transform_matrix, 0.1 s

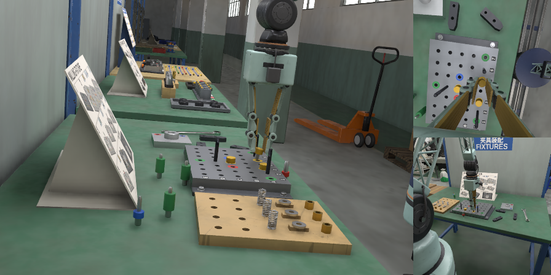R 650 70 71, 0 0 -100, -100 0 0, 23. Camera 944 1317 351, -12 -97 -22, -99 10 10
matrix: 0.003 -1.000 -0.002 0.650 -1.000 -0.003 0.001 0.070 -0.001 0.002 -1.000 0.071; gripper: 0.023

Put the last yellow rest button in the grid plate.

matrix: 0.003 -0.999 -0.046 0.651 -1.000 -0.003 -0.001 0.069 0.001 0.046 -0.999 0.071; gripper: 0.018
